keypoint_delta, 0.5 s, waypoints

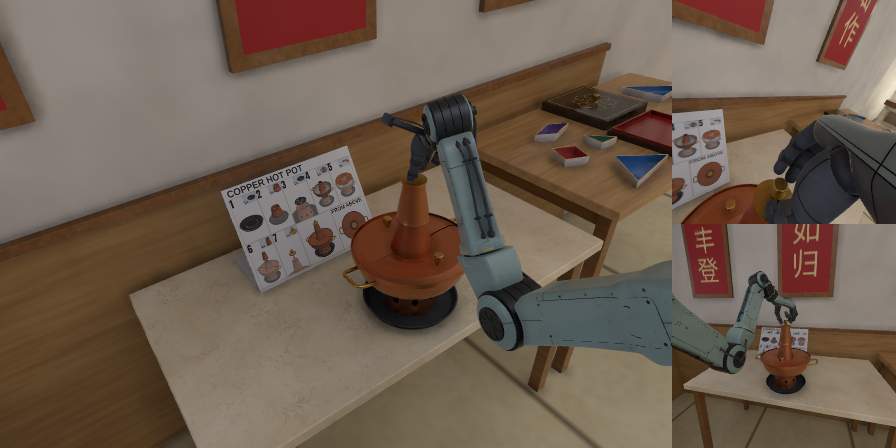R 148 513 933, -23 94 27, 40 -16 90, 32, tips 20 30 148, 31 81 150, 8 82 150, -13 49 78. Base. Camera 911, -3 57 82, 100 6 0

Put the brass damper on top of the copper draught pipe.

R463452471493502488504498512t500493500i500508500m500508500r500499501 B500500500
